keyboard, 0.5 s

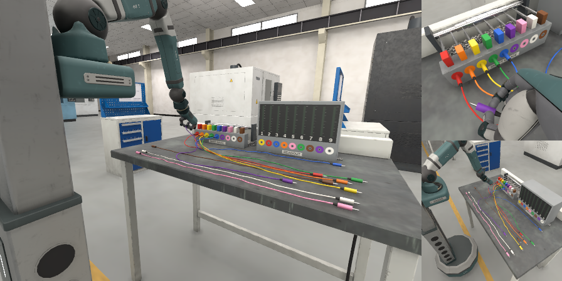R -141 155 1108, -42 71 57, 90 42 13, 1, tips 19 34 106, 19 56 107, 6 45 63. Base. Camera 260, 0 20 98, 100 0 0

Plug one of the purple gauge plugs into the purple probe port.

> d64 f5 s41 k2 e18 j8 x1
